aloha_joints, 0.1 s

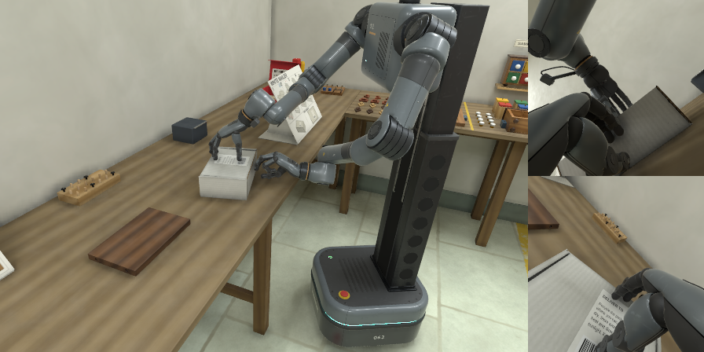R joints 41 10 -59 74 4 -76 78, 615 35 873, 1 0 -100, 98 -20 1, 70, tips 16 10 126, 28 92 126, 6 102 124, -17 99 121. L joints 27 38 -86 96 106 73 -59, 501 56 820, 84 -16 -52, -51 11 -85, 24, tips 17 -27 123, 25 -67 125, 6 -67 124, -13 -40 67. Torso joints 738. Base. Camera 596 1164 1395, -8 -88 -47, -100 8 2
[0.466, 0.660, -1.502, 1.683, 1.852, 1.274, -1.031, 0.25, 0.017, -0.027, 0.123, 0.025, -0.067, 0.125, 0.006, -0.067, 0.124, -0.013, -0.040, 0.067, 0.720, 0.182, -1.034, 1.292, 0.065, -1.326, 1.367, 0.73, 0.016, 0.010, 0.126, 0.028, 0.092, 0.126, 0.006, 0.102, 0.124, -0.017, 0.099, 0.121, 0.738, 0.000, 0.000, 0.000]

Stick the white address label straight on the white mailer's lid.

[0.468, 0.658, -1.500, 1.680, 1.855, 1.270, -1.030, 0.25, 0.017, -0.027, 0.123, 0.025, -0.067, 0.125, 0.006, -0.067, 0.124, -0.013, -0.040, 0.067, 0.714, 0.177, -1.039, 1.275, 0.073, -1.321, 1.367, 0.53, 0.017, 0.022, 0.126, 0.028, 0.085, 0.127, 0.006, 0.097, 0.125, -0.017, 0.101, 0.121, 0.737, 0.000, 0.000, 0.000]
